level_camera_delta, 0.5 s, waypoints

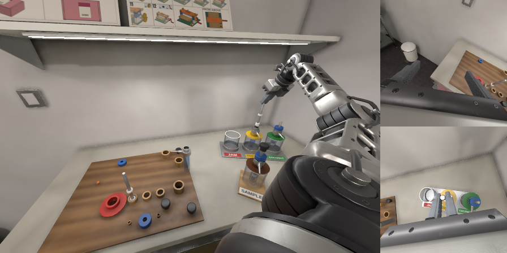R 381 197 633, -12 85 51, 97 0 23, 10. L -470 203 2, -49 54 68, 81 -1 59, 110. Base. Head -48 29. Camera 1372, 0 48 88, 100 0 0

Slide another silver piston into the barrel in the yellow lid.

R499570499500500500490 L500500500 B500500500
